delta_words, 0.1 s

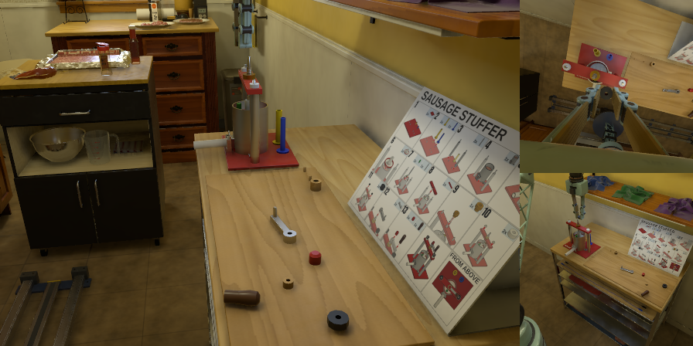R -44 176 1230, 0 100 -2, 29 -1 -96, 29. Base. Camera 1378, 0 41 91, 100 1 0

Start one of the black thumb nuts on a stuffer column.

R down 9 away 56 tipaway 1 ccw 3 close 29 B500500500
